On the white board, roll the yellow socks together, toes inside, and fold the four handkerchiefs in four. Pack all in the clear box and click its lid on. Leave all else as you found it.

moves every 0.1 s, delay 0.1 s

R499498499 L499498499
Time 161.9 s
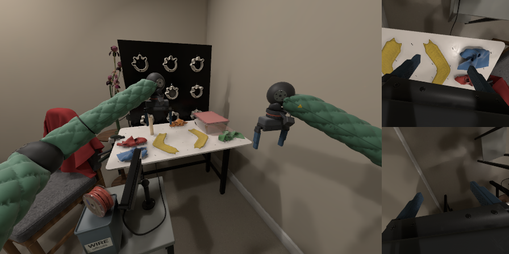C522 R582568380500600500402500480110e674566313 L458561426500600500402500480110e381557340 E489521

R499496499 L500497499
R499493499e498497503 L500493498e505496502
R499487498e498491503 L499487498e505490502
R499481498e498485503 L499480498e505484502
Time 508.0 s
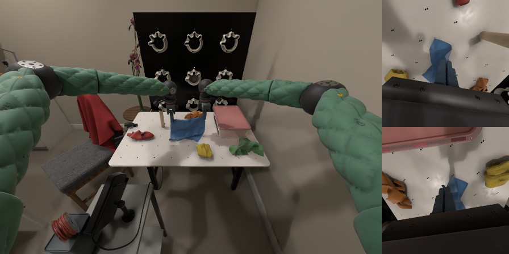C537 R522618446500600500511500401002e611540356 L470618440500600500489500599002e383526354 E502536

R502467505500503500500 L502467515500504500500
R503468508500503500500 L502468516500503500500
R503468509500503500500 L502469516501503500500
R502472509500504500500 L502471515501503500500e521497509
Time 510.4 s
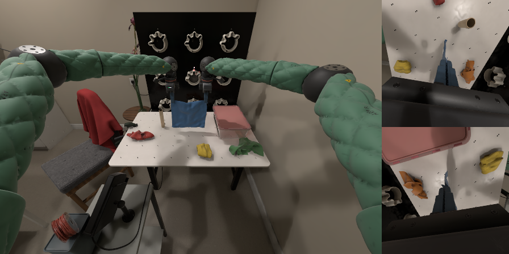C537 R524595453500600500500500400002e607531357 L471595453500600500499500600002e390519355 E502536

hold
hold
hold
hold
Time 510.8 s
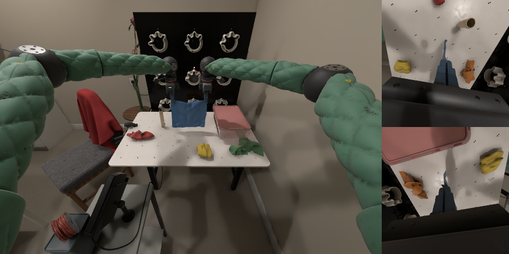C537 R524595453500600500500500400002e607531357 L471595453500600500499500600002e390519355 E502536

hold
hold
R501507494 L500508495
R501515490 L500518491
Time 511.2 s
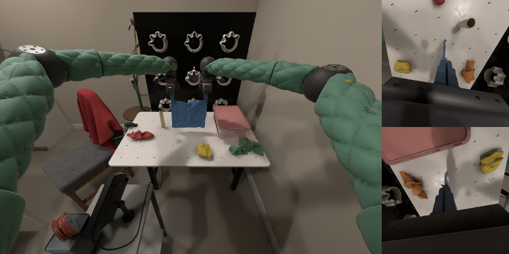C537 R524595453500600500500500400002e607532356 L471595453500600500499500600002e390520355 E502536

R501517488 L500520488
R500511488 L501512487
R500509486 L500509485
R501509483 L500509483
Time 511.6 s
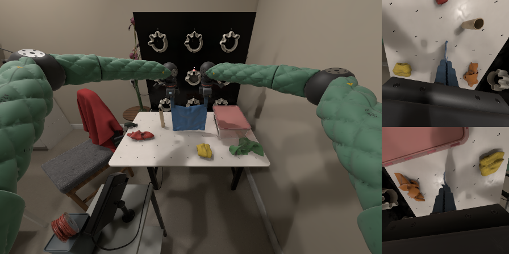C537 R524602448500600500500500400002e611534355 L471604448500600500499500600002e387522354 E502536

R501512479 L500511480
R501515475 L501514476
R501517473 L501517473499500500500
R500518472 L501518472
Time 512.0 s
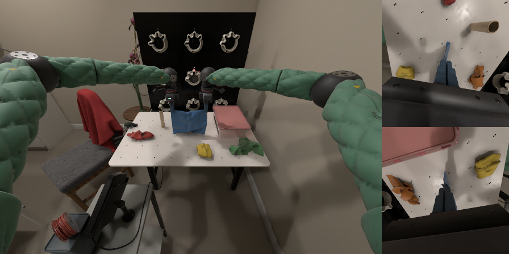C537 R524609439500600500500500400002e617536353 L471610439500600500499500600002e382523353 E502536

R500518474 L500519473
R500517477e504510499 L500518476
R500516480 L500517479
R501517480 L500516481
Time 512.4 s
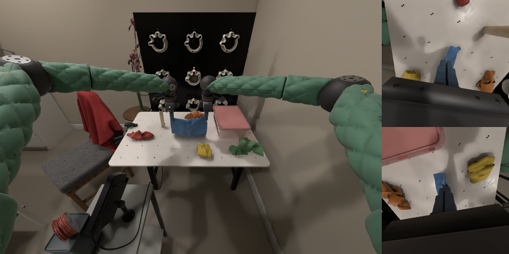C537 R524616430500600500501500400002e622538352 L471618429500600500499500600002e377526351 E502536

R501517482 L500516482
R500517482 L501517482e502509503
R500518483 L500518483
R500520482 L501519483
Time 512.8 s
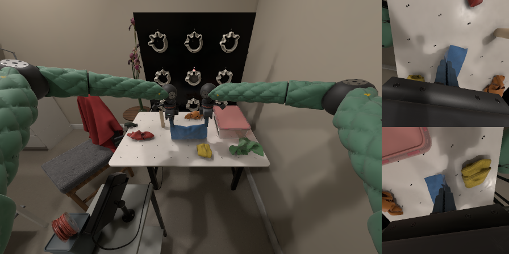C537 R524623424500600500501500400002e625542350 L471624424500600500499500600002e375528350 E502536

R501521483 L500521483
R501520485 L501520484
R501516487 L500517487
R500511490 L500511491
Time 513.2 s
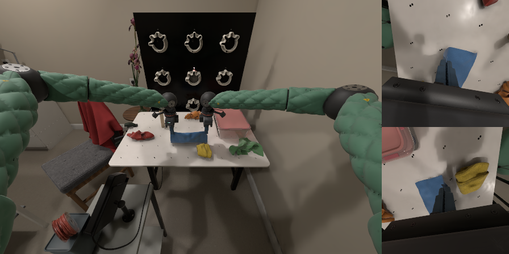C537 R524632418500600500500500400002e627546350 L471633417500600500499500600002e374531350 E502536

R500504495 L500504495
hold
R500498499
hold
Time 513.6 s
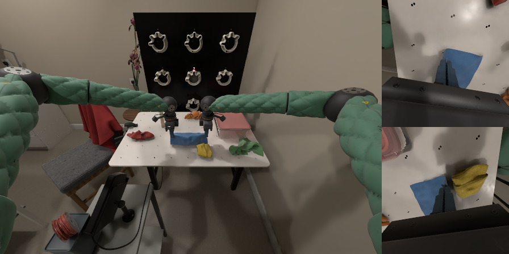C537 R524634416500600500500500400002e627546349 L471635416500600500499500600002e373532350 E502536

hold
R500502506 L500501506
R499505514500499500500 L499504513
R499509523 L499508521500499500500
R499511527 L499511524
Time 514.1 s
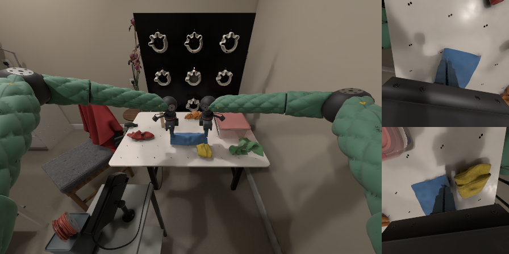C537 R523636420500600499501499400002e624548351 L471637420500600499499501600002e375534352 E502536

R499513526 L499512523501499500500
R499513522501499500500 L499513520
R499513518e480513509 L499513517
R499514516e479513509 L499513516e521515512
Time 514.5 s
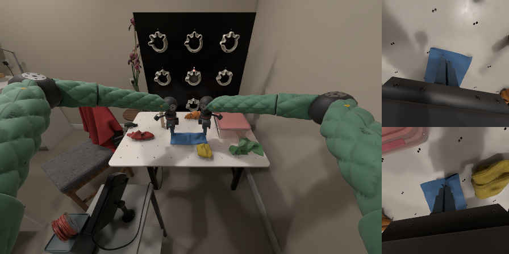C537 R523642430500600500502500400002e618552354 L470643429501600500498500600002e380539354 E502536

R499515514 L499513514e518515510
R500515513 L500514511
R500513509 L500512508
R500509506 L500508506
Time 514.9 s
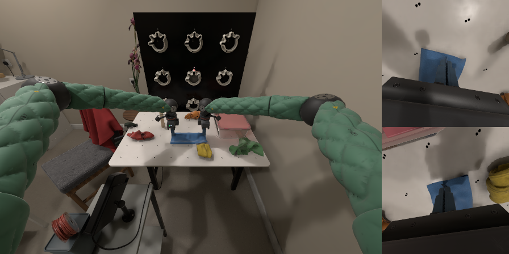C537 R522649437500600500502500400002e613556356 L470650435500600500498500600002e383542356 E502536

R501504503 L500503503
hold
hold
R500499501500500500514 L500498501500500501514
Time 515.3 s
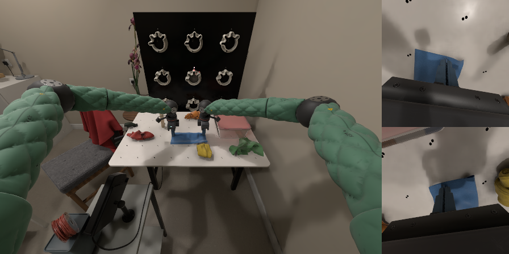C537 R522650438500600500502500400002e613556356 L470651436500600500498500600002e384543356 E502536

R500498504500500500529 L500498504500500501529
R500498508 L501497507500500500500
R501497509500501500527 L501497509500500500522
R500496508 L500496508
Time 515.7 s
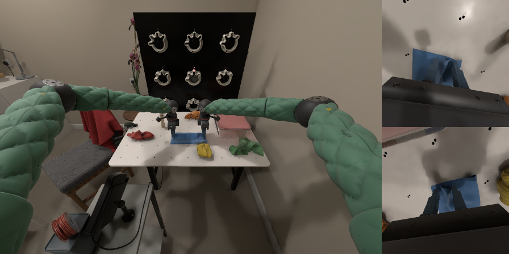C537 R522650440500600500502500400041e611557357 L470650438500600500498500600042e386543357 E502536

R500495507 L500496507
R500494504 L500494504
R501493501 L501493501
R501487500 L500487500
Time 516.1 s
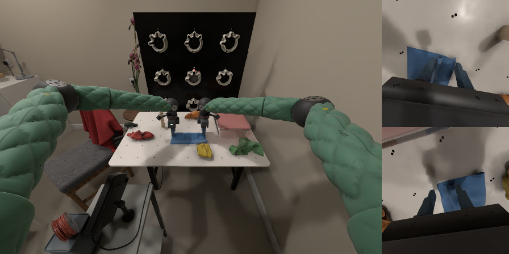C537 R522649443500600500502500400046e610556357 L470649441500600500498500600046e387543358 E502536

R501481499 L501481499
R500478499 L500478499
R500480499 L501480498
R500487499 L501487499
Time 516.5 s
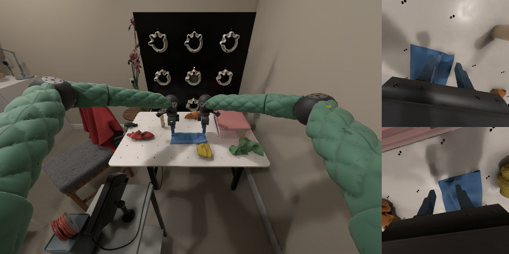C537 R522641443500600500502500400046e611553357 L470642441500600500498500600046e385540357 E502536

hold
L500499499
hold
R501499497500500500497 L500498497500500500497
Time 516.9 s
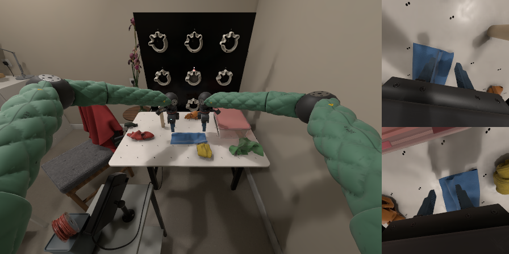C537 R522640443500600500502500400046e611552357 L470641441500600500498500600046e385539357 E502536

R501500489501499500500 L500499489501501500500
R502501480502498500496 L500501478502501500500
R503503469502498500500 L499504466502501500497e491500496
R504505462502499500500 L500506459502501500493
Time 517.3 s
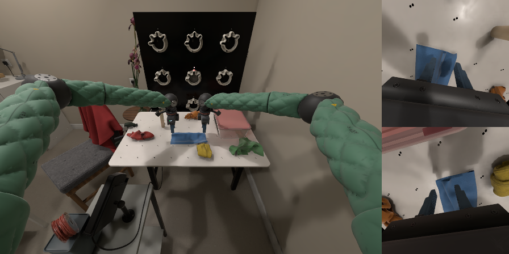C537 R523641438500600502503502400042e616552354 L470641435500600502499498600040e381537354 E502536

R504508465502498501500 L500508462502501500500
R503510473502498501500 L500509471502501500500
R502513486501499500497 L500513484
R501516494 L500515494
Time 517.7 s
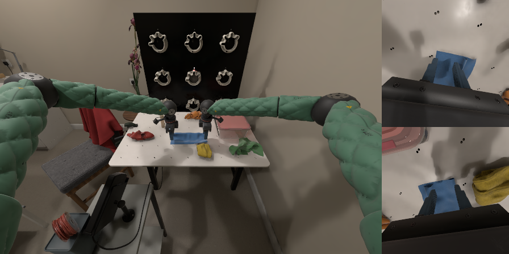C537 R524645426499600505506505400039e623553352 L469645422500600505501495600036e376537352 E502536

R500516499 L500516499
R500515499 L500514499
R500509499e491509504 L500510498
R501506498e493507503 L500507498
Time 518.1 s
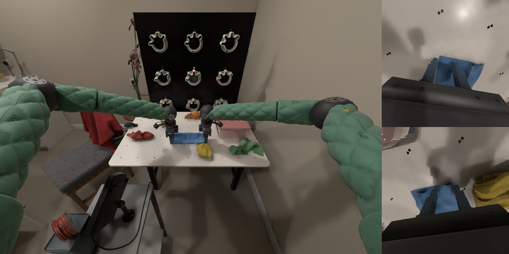C537 R524653425500600504506504400039e622556352 L469653421500600504500496600036e377541352 E502536

R500503499e493507503 L500503499
R501503499e493509503 L501502499
R500501500 L501500500
hold
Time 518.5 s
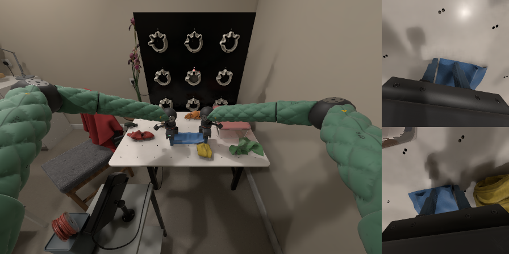C537 R524654425500600504506504400039e621556352 L470654422500600504500496600036e377541353 E502536

hold
R501501499500500500495 L500500499500500500495
hold
hold
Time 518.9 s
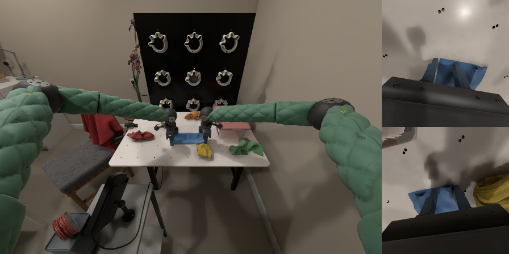C537 R524654426500600504506504400035e621557353 L470654422500600504500496600036e377542354 E502536

R500501499
R500501499500500500497 L500500499
hold
R501501499500500500495 L500500499500500500494
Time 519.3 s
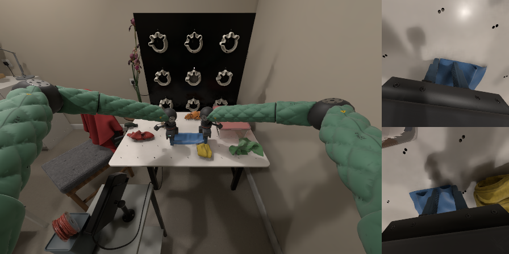C537 R524654426500600504506504400032e621557353 L469654422500600504500496600031e377542353 E502536

hold
R501501498500500500494 L500500499500500500494
hold
hold
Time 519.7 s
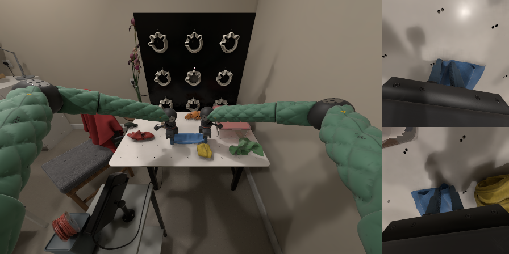C537 R524654426500600505506505400022e621557353 L470654422500600505501495600019e377542353 E502536

R500501498500500500493 L500500498500500500495
hold
hold
R501501498499500500495 L500500499500500500495
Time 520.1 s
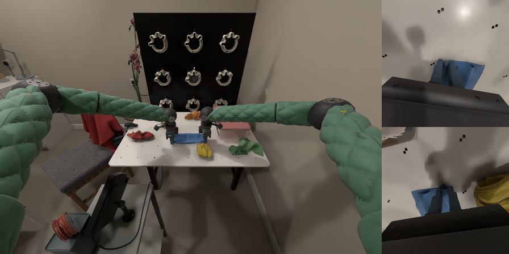C537 R524654426500600505506505400015e621557353 L470654422500600505501495600014e377542353 E502536

hold
hold
hold
R501501499500500500494 L500500498499500500497
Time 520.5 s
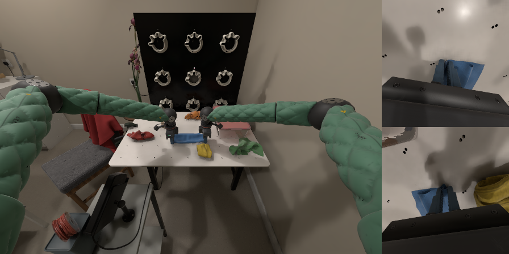C537 R524654426500600504506504400012e621557353 L470654422500600505501495600009e377542353 E502536

hold
L500501499500500501505
R501501498
L500501498500500500497
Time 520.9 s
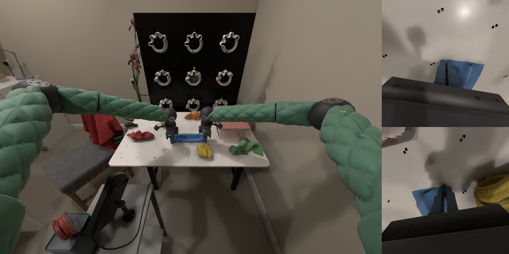C537 R524654426500600504506504400007e621557353 L470654422500600504501496600006e377542354 E502536

L500501499500500500497
hold
hold
hold
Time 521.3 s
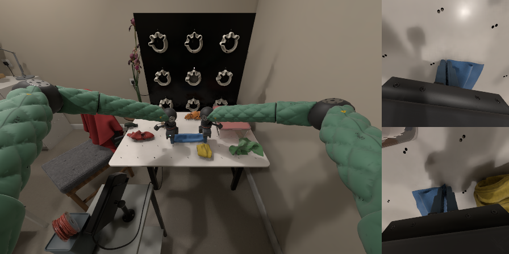C537 R524654426500600504506504400007e621557353 L470654422500600505501495600002e377542353 E502536

hold
L500501498500500500504
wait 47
R501496500499501500500 L500495500499499500500
R501490501498501500500 L500489502498498500500
R501480504498501500500 L501479506498498500500
R501472505498501500495 L502472508498498500500e509493504
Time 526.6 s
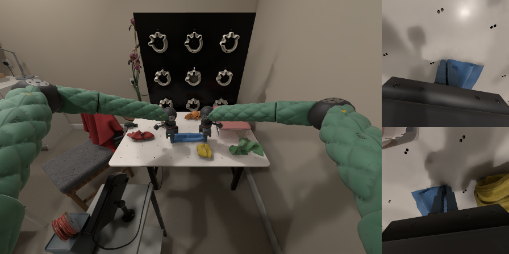C537 R524652426500600503505503400003e621555352 L470652423500600503499497600002e377540353 E502536

R502467507498501500500 L502468510498498500500e511492505
R502467509 L502467511498498501500e513493506
R501467512499501500500 L502467515e513495506
R500466516 L502467518499500500500e513496506
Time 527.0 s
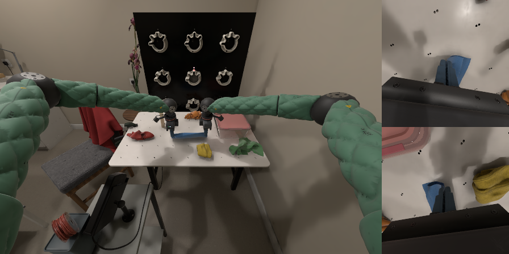C537 R525639430500600500504500400002e620549353 L470639427500600500497500600002e379534353 E502536

R500465520500501500500 L501465523500501500500e515496507
R500464522500501499500 L500463525500502500500e516495507
R499464523500502499500 L501463526e519494508
R499467521 L500468523500501500500
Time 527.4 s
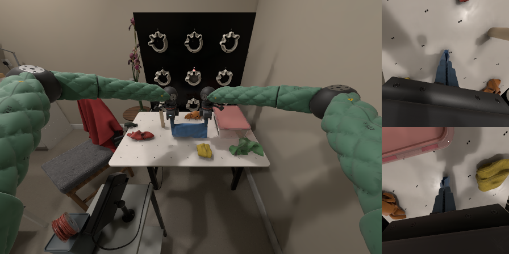C537 R524625438500600500502500400002e616543354 L470625437500600500498500600002e382530354 E502536

R500476516 L500476518
R500482511501501500500 L500482513501501500500
R501492505 L500491505
R500495501
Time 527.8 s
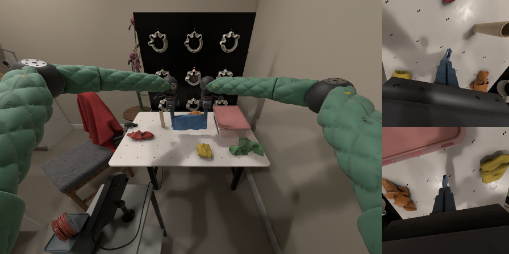C537 R524616445501600500500500400002e613540355 L470616444500600500500500600002e385527355 E502536

L500499499
hold
hold
hold
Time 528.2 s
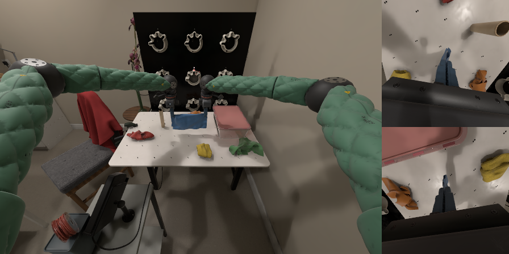C537 R524616445501600500500500400002e613540355 L470617445500600500500500600002e385527355 E502536

hold
hold
hold
hold
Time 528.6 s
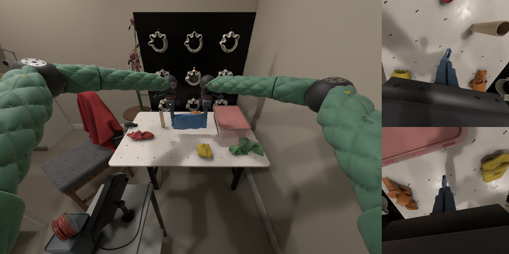C537 R524616445501600500500500400002e613540355 L470617444500600500500500600002e385527355 E502536

hold
hold
hold
hold
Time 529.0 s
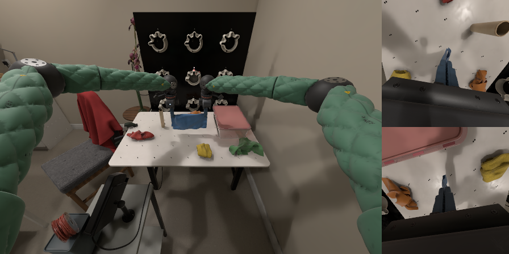C537 R524616445501600500500500400002e613540355 L470617444500600500500500600002e385527355 E502536

hold
hold
hold
hold
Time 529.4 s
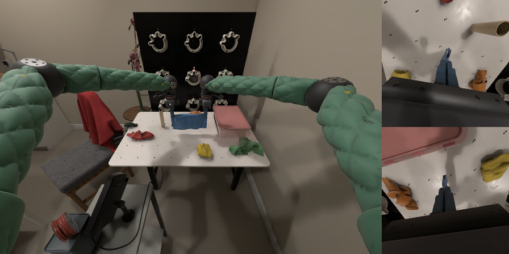C537 R524616445501600500500500400002e613540355 L470617444500600500500500600002e385527355 E502536

R501503504501500501500 L501503504501500500500
R501508509503500501500 L501508509503500500500
R502514513504500500500 L501513512503500500500
R501516512504500500500 L501515512504500500500
R500516504504500500500 L501515505505500500500
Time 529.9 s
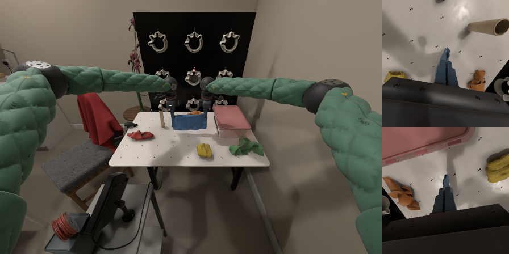C537 R524621449500600504501504400002e611543356 L470621449500600503499497600002e387531356 E502536

R500514496505500500500 L501515496505500500500
R501514489505500500500 L501514489505500500500
R501514486506500500500 L501514486505500500500
R501517483506500500500e504509499 L500516483506500500500
